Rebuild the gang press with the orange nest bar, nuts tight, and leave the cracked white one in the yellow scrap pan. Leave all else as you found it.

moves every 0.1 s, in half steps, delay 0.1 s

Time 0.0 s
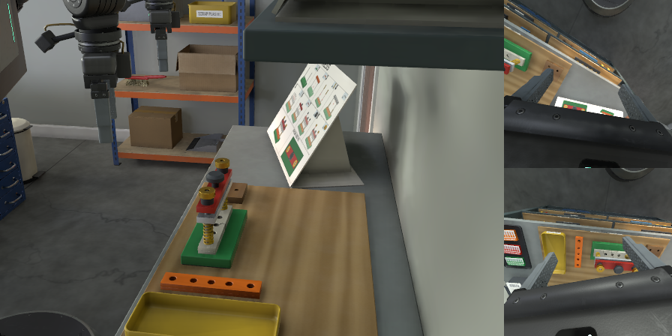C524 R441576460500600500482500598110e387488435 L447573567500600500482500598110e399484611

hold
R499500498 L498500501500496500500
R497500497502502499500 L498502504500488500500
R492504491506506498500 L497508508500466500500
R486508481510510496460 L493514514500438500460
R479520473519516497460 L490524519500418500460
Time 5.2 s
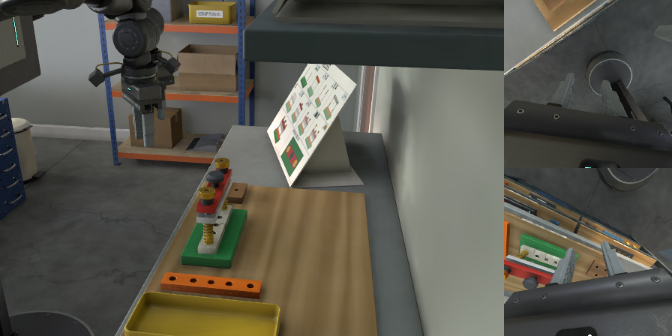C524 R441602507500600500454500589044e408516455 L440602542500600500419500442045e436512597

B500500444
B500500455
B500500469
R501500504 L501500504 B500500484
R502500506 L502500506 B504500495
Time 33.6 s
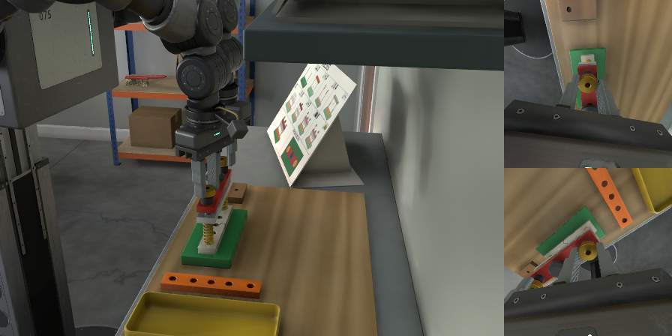C524 R480609470500600500456500410029e442506434 L485609504500600500595500468029e492518561

R500500500500378500500e500508494 L502500499500378500500
R500500500500380500500 L502500499500380500500
R500500500501396502510 L502500499500396500510e504512502
R500500500500480500508e500508494 L502500499500480500508
R500500500500570500500 L502500499500570500500
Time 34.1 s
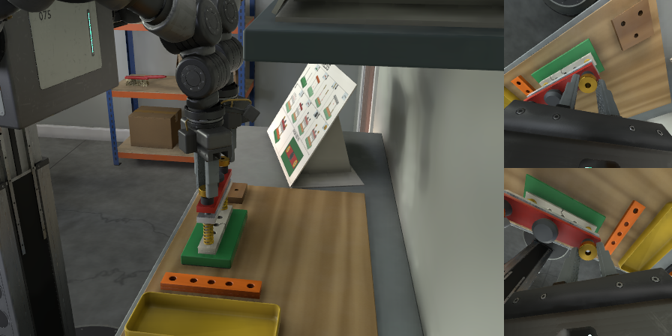C524 R480609470500600500560500420039e442507433 L485609504500600500571500571029e492519561

R502500499500614500500 L502500499500614500500e489470496
R502500499500620500500 L500500500500620500500
R498500501500620500500e499518487 L498498501500620500500
R498500501500620500500 L498498501500620500500
R498500501500618500500 L498498501500618500500e485470495
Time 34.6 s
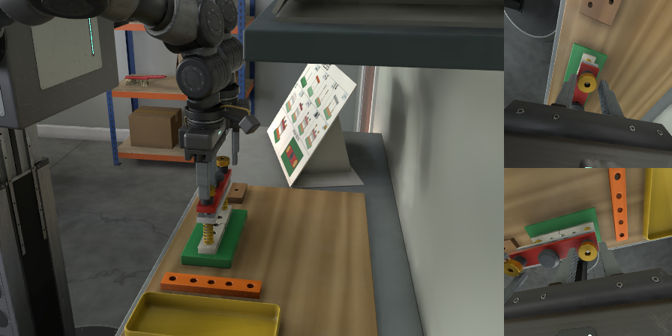C524 R480609470500600500462500408037e442513429 L486609504500600500597500475037e489512560

R500500500500618500500 L500500500498618501500
R500500500498622501500e503512497 L500500500500622500500
R500500500498620501500 L500500500500620500500
R500500500500620500500 L498500501500622500500e479470489
R500500500500622500500e499506496 L500498500498622501500
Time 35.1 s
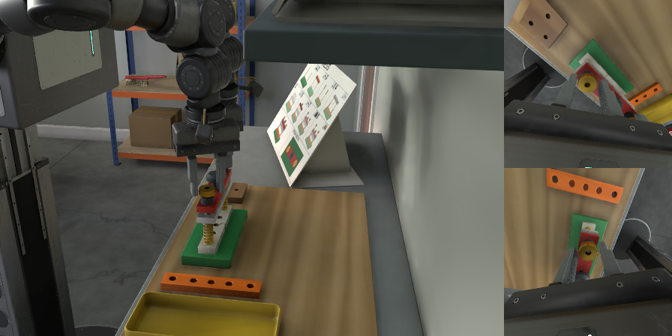C524 R481609470500600500400500494037e443518427 L486609504500600500520500402037e485505557

R498500501500620500500e500494503 L500498500500620500500e492488497
R498498501500622500500 L500500500500620500500e501502502
R500500500500620500500e500500500 L501500502500618500500
R500500500498606501488e501494504 L500500500498606501487e505504503
R500498500500520500500 L499498498500522500500
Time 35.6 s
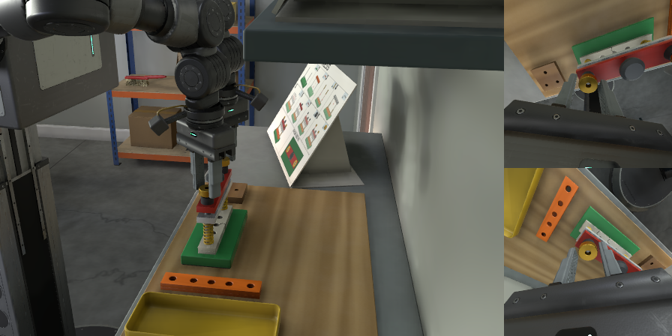C524 R481609470500600500450500587037e443517428 L486609504500600501421500439037e483503557

R500500500500430500500e499484508 L500500500500430500500
R500500500500388500500 L501500502500388500500
R500500500500380500500 L500500500500380500500
R500500500500378500495e499480511 L500500500500376500500
R500500500500380500500 L500500500500380500500
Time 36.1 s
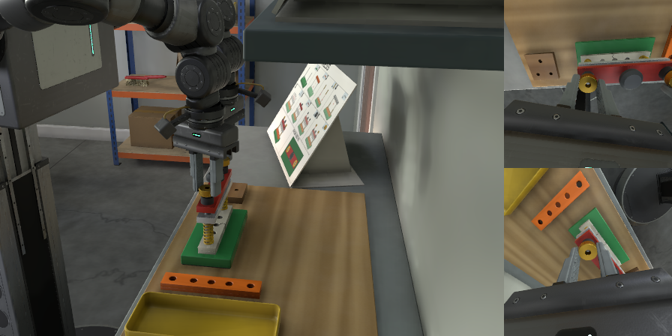C524 R480609470500600500410500544029e442514429 L486609504500600500469500405029e488509559

R500500500500378500500 L500500500500380500500
R500500500500378500500e500478516 L500500500500378500500
R500500500500378500500 L500500500500378500500
R500500500500378500500 L500500500500378500500e508520503
R500500500500380500500 L500500500500380500500e500502500
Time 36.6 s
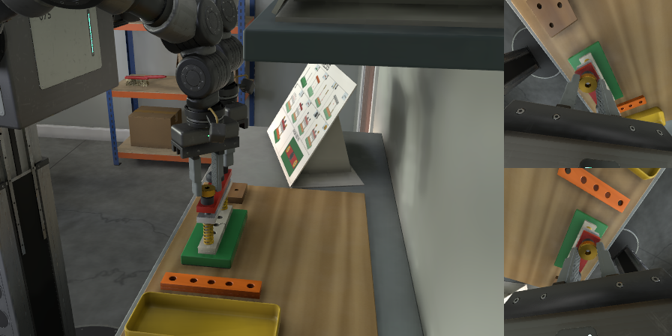C524 R480609470500600500429500430029e442507433 L486609504500600500579500439029e492518561

R500498500500380500500e498496501 L500498500500380500500e500500500
R500498500500378500500 L500498500500378500500e499496498
R500496500500378500500e497500497 L502496499500378500500e503500500
R500496500502378499500 L502496499500378500500
R500494500500386500500 L502494499500386500500e505508506
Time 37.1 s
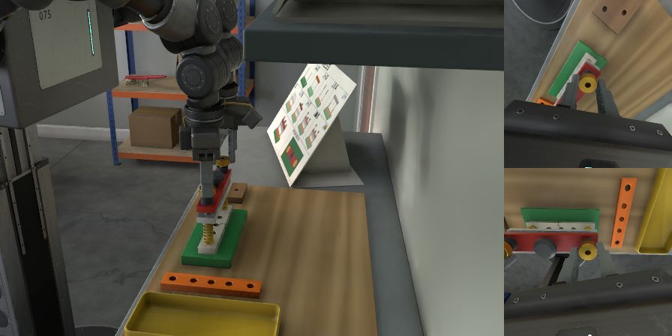C524 R480609470500600500521500402029e442506434 L485609504500600500594500534029e492518561

R500496500500428500500 L500496500499428498500
L500498500499476498500
hold
R500500500500500500500
R500498500 L500498500500500500500
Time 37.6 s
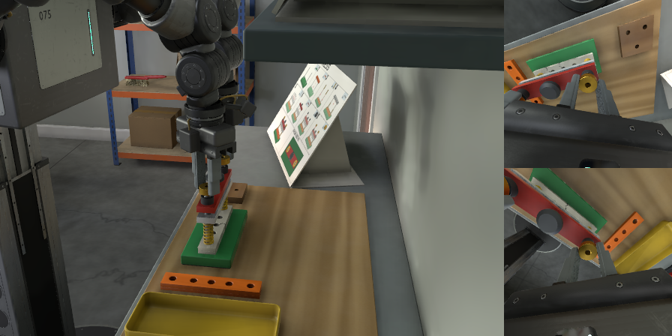C524 R480608470500600500568500427029e442504434 L485608504500600500563500578029e493519562

R498488501 L500490500
R500478500500502500500 L501482502500502500500
R506468500500512500500 L511484509500512500500
R513466502500526500500 L525492516500524500500
R525488502500554500500 L548506530500546500500
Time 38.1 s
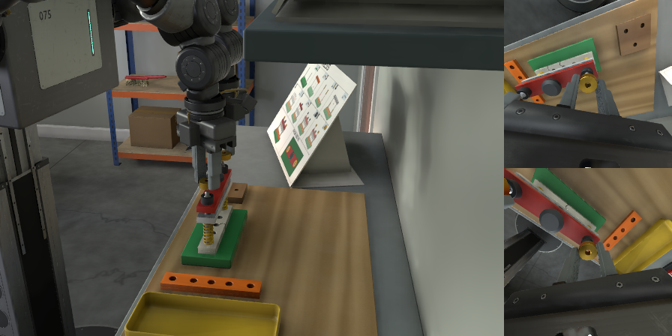C524 R481604470500600500566500425029e441502434 L487606505500600500565500576029e493518563

R540520503500580500500 L568520544500568500500e514492541
R548550503500594500500 L580542552500580500500e517504541
R551566503500600500500 L582562551500580500500e518520532
R549574502500602500500 L564572540500564500500
R547574502499600498500 L541572525499542498500
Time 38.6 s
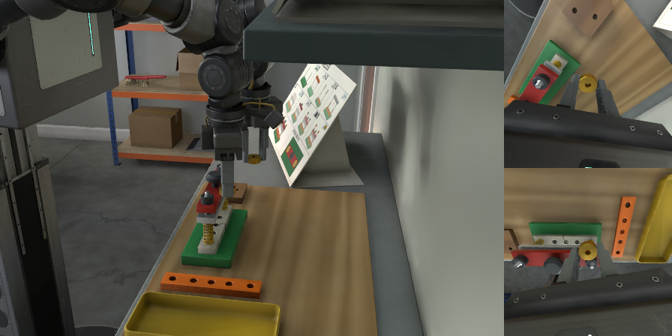C524 R492613470499600500491500400029e449517438 L506616517499600500598501520029e497521572

R544574501499600498500 L519572513500524497500
R542572503499594498500 L504572505
R537572502499578498500 L498572501
R528572502499556498500 L500570500
R514566501499532498500 L500558500e499538487
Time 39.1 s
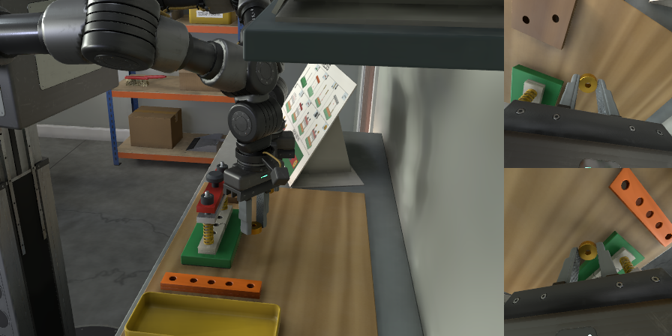C524 R503631471499600500424500435029e455534443 L509634520500600500600500505029e499532571

R504554502500512500500 L500540500
R500536500 L497524500
R499520498 L497514500500500500513
R500508500
R500504500
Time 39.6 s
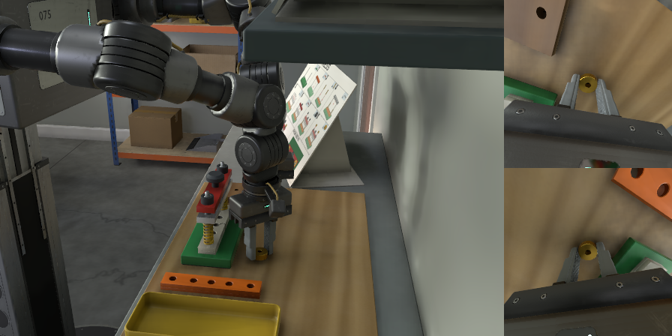C524 R505644471499600500415500447029e457545447 L509644520500600500600500505029e499539569

hold
R500500500500500500513
hold
hold
hold
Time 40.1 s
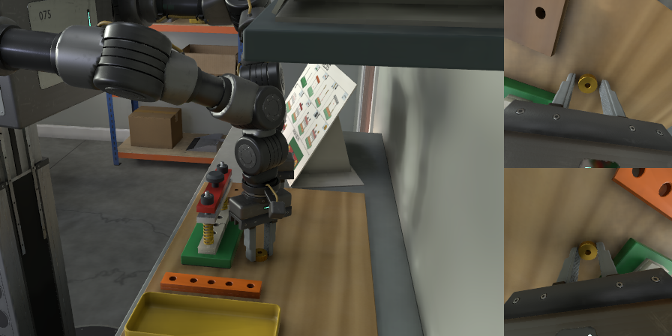C524 R505644471499600500415500447042e457545447 L509644520500600500600500505042e499539569

hold
hold
R499490498 L500490500
R499478498 L498478501
R500458500 L494458500500502500500
R498438501 L486438502500506500500
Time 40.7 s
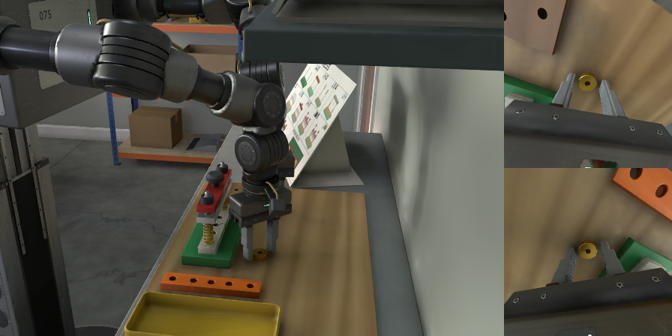C524 R505641471499600500415500447042e456542446 L509641520500600500600500505042e499536570

R500426503 L464428505500514500500
R498426501e492444494 L443426508500522500500e495434515
R496426501500504500500e490444495 L440426508500524500500e492432515
R491424505500508500510 L450424507501520502500e489436512
R473426521500524500500 L470428502501512502500e488444511
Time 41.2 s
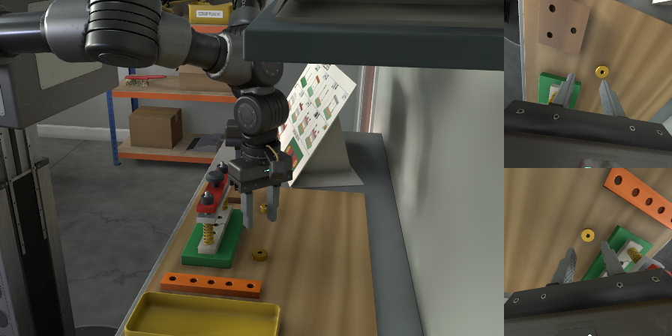C524 R504622471500600500414500449042e454527443 L498622521501600500599499489042e498519575

R454428535500542500500e481448485 L489434499e488450511
R435434547500560500500e479440489 L498452501
R426442555501568502500e480440496 L498470501
R429464552501564502500e487464498 L498486501
R442490543500552503500e495484504 L500496500
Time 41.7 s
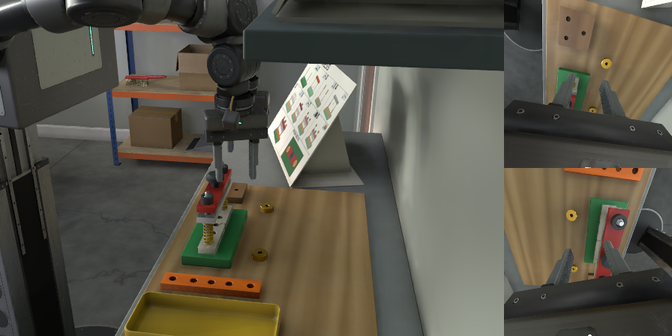C524 R489604482501600500400501493052e449514440 L495609521500600500599500486042e496511576

R464520526500534503500e502496509
R486540512501516502500e508514506
R495542504e508522501
R498534501
R500518500
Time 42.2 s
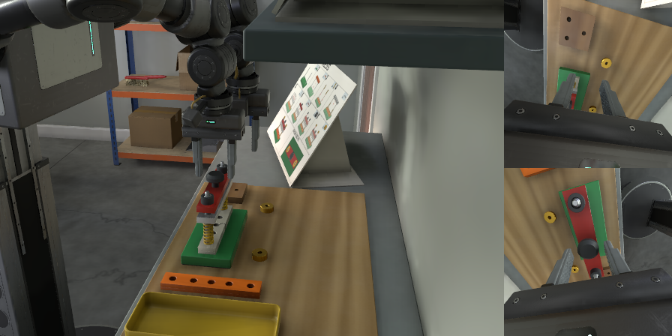C524 R483611487500600500401500515052e451516441 L496609521500600500599500486042e496511576

hold
hold
hold
R500506500
R500514500
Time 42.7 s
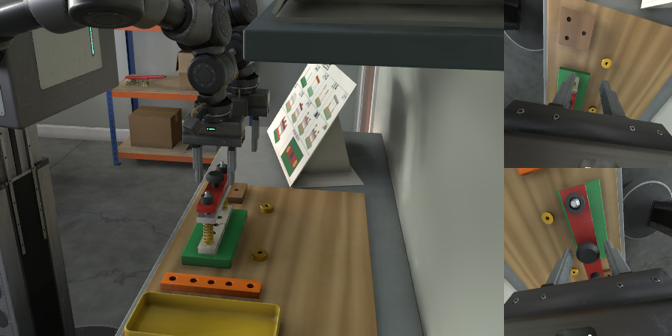C524 R483612487500600500401500515052e451517441 L495609521500600500599500486042e496511576

R498522501
R498524501
R500516500
hold
hold
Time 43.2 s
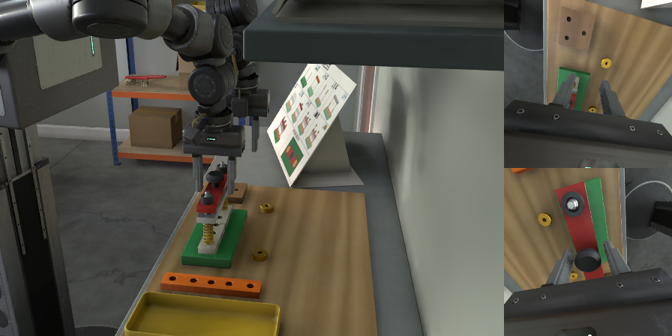C524 R483617487500600500401500515052e452521441 L496609521500600500599500486042e496511576

R498500501500500500476
hold
hold
hold
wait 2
R500490500500500500492
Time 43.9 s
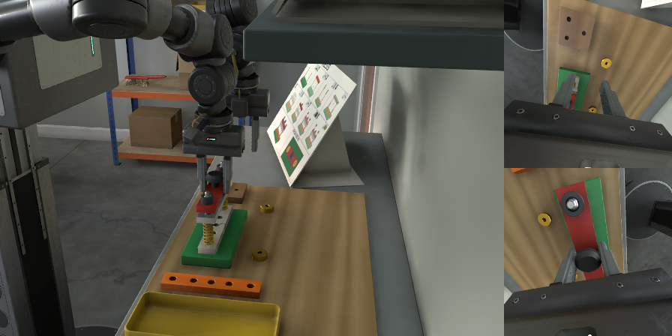C524 R483617487500600500401500515035e452521442 L495609521500600500599500486042e496511576

R500478500
R500454500
R499436498
R505432496
R512446489 L497498500
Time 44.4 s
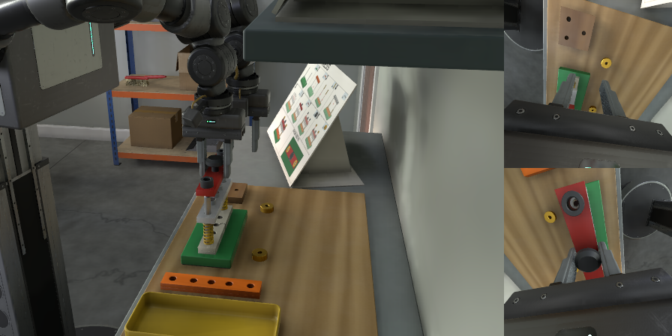C524 R483605487500600500401500515035e449513441 L495609521500600500599500486042e496511576

R532476472 L498490494
R554508455e503504503 L494482481
R567540443 L486484457
R575560437 L475492432500500500508
R575570431 L467502414
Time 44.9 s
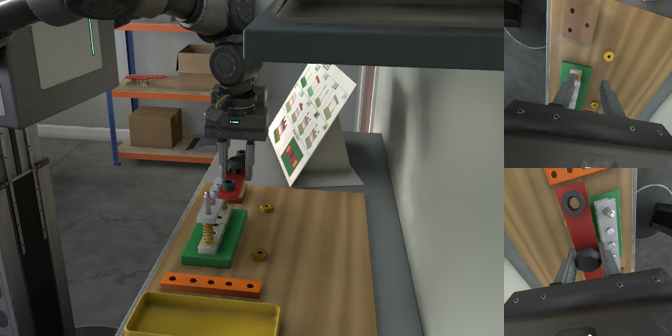C524 R496608477499600500401499515035e450514441 L493606515500600500599500486042e494510573

R577572433 L466514407
R574572435 L465536408e463534410
R572574442 L466552413e460542412
R555574457 L474550435
R533572474e516584536 L484536458
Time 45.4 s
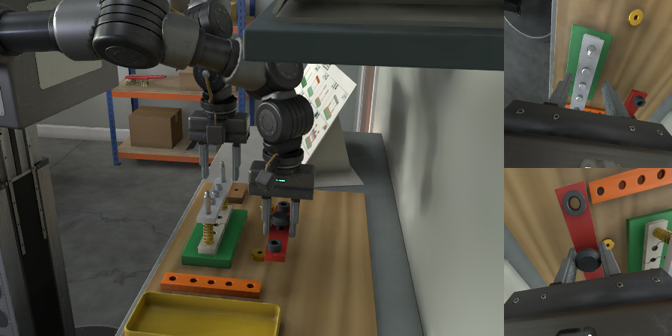C524 R515627460499600501401499515035e457532449 L484614491500600501599500486050e485517549

R516568488e511576528 L491520481
R503562497e504562520
R500544503e502540514 L498500501
R498528501
R500512500
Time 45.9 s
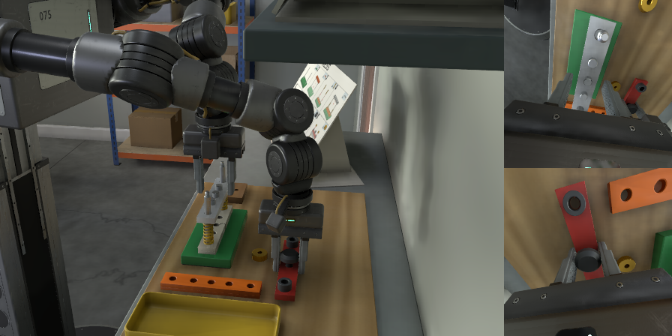C524 R518643457500600500401500515035e460550457 L483618487500600500599500486050e482521543

R498506501500500500513
hold
hold
hold
hold
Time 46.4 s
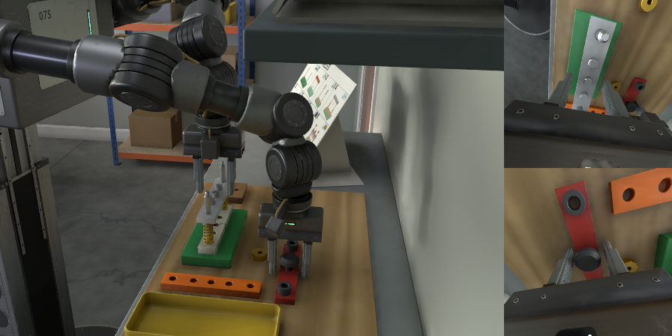C524 R518644457500600500401500515048e460551457 L483618487500600500599500486050e482521544

hold
L500506500
L500514500
L500522500
L500524500
L500516500
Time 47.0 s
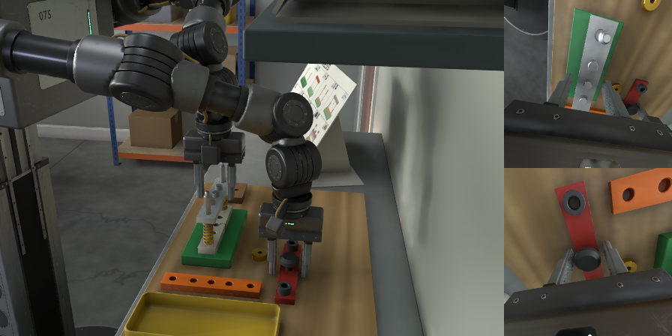C524 R518644457500600500401500515048e460551457 L483622487500600500599500486050e482525543

hold
hold
L500498500500500500476
hold
L500500500
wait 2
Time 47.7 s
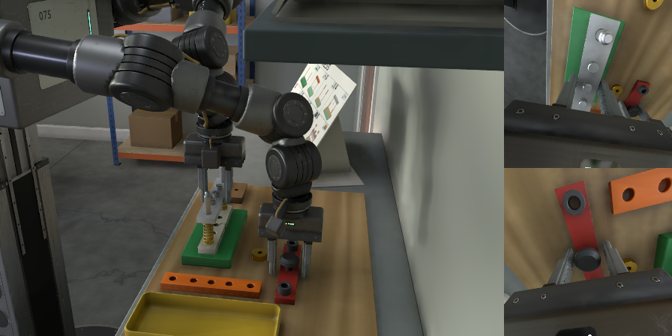C524 R518644457500600500401500515048e460551457 L483622487500600500599500486034e482525543

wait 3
L500492500
L500478500
R500492500 L500454500
R498478501 L500436500
R498456501 L500426500
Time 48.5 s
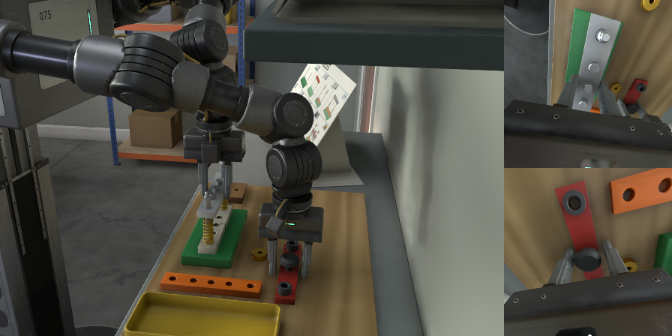C524 R518643457500600500401500515048e460550456 L483616487500600500599500486034e481520544

R498438501 L501426502
R497426500 L512440508
R491426502 L527462516e502468520
R471426509 L554498527
R446426518500500500488 L575528540
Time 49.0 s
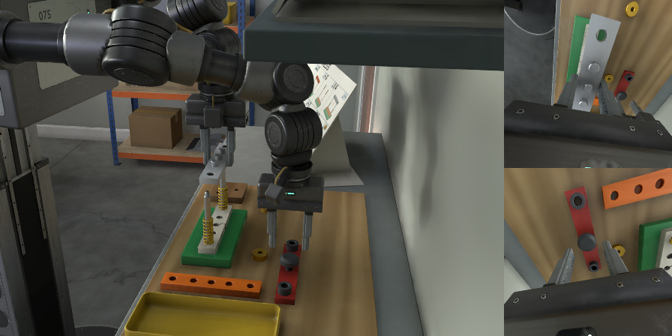C524 R517628457500600500401500515048e458539452 L486602489500600500599500486034e481511547

R426428525e459428427 L585554545
R412426530e454422436 L586566547
R402430533e452424446 L588572548
R400440535e456440453 L583572546
R409470530 L564572537
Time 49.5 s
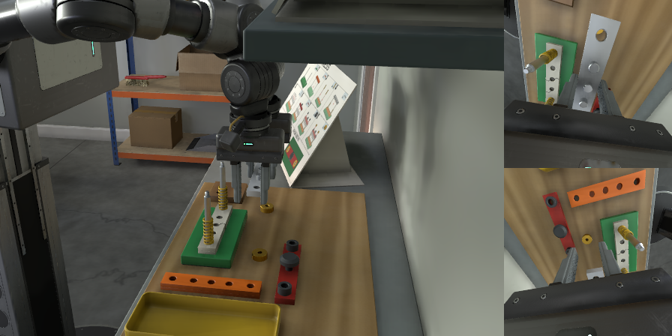C524 R495607465501600499401501515036e445516432 L510619502499600500599501486034e491524556

R423502525 L545570524e515568505
R448536517 L523570511e510564502
R473558508 L508566503e506558498
R490566504 L502548499e503546495
R497562503 L500532500
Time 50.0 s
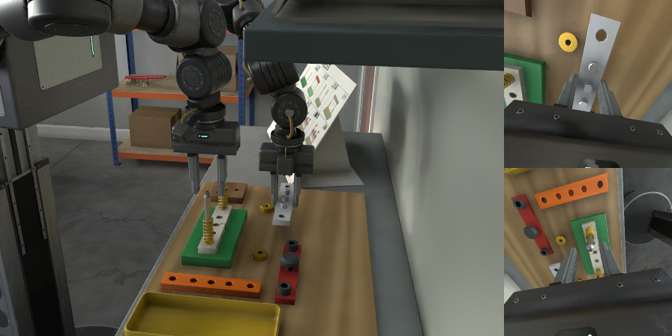C524 R481613470500600500401500515036e444521427 L519637506500600500599500486034e493540556

R497544503 L497522500
R497522500 L497520500
L497518500
L498516501
L500508500
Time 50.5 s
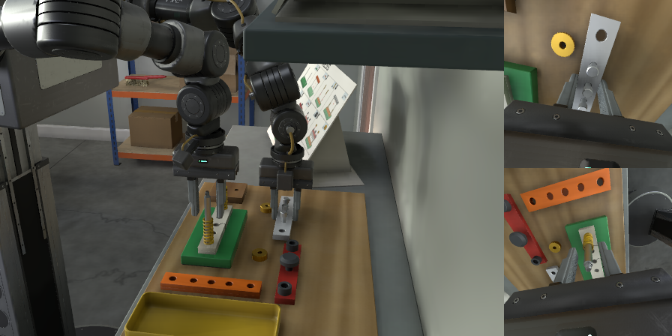C524 R480621470500600500401500515036e445526427 L519644506500600500599500486034e492545555

L500504500500500500512
hold
hold
hold
hold
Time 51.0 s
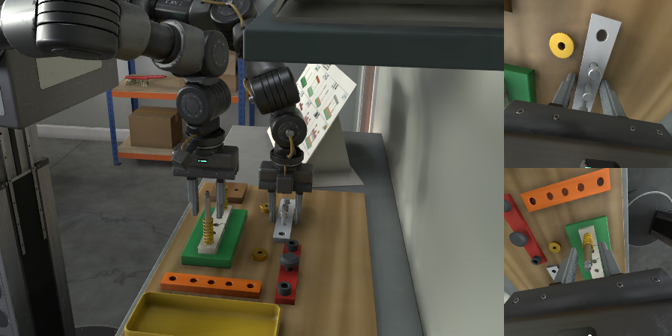C524 R480621470500600500401500515036e445526427 L519645506500600500599500486046e492546555

hold
L500490500
L500476500
L500456500
L500438500
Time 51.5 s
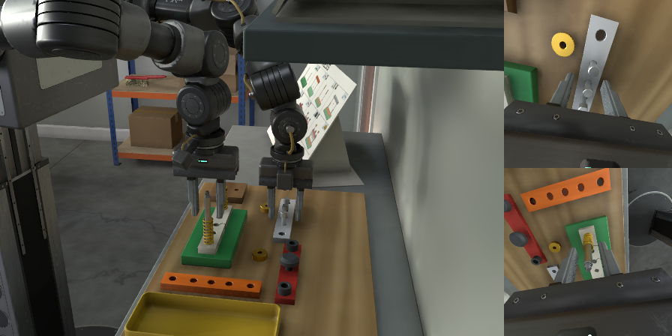C524 R480621470500600500401500515036e445526427 L519640506500600500599500486046e493542556

L498428501
L498426501
L496426501
L489426499500500500490
L466426498
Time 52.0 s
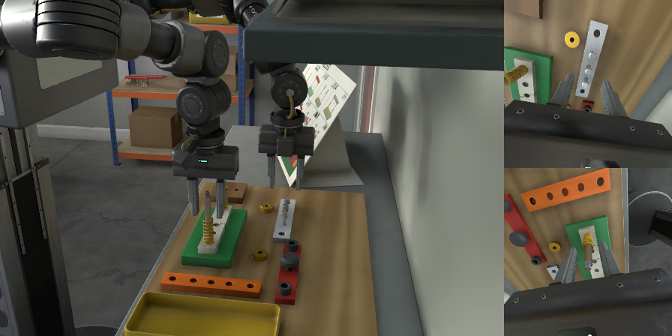C524 R480621470500600500401500515036e445526427 L518622506500600500599500486046e493531558

L442428498e495438518
L418430498
L404440497
L401462497
L408488496
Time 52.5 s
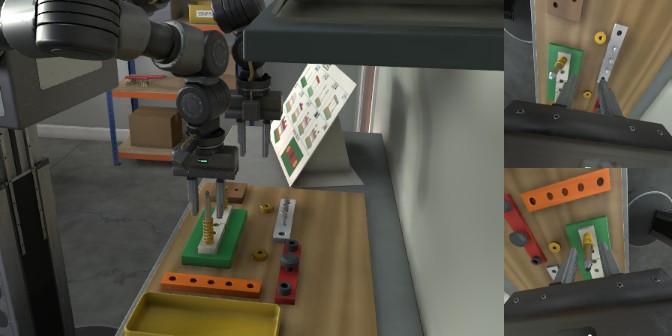C524 R480621470500600500401500515036e445526427 L496604505501600500599499486036e492515564

L429516496
L452540497
L477558499e505534488
L493566501e505540488
L498560501
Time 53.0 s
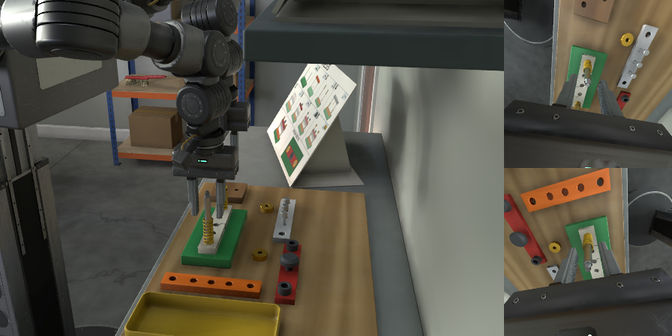C524 R480621470500600500401500515036e445526427 L485614504500600500599500486036e493522560

L500542500
L499522498
hold
hold
hold
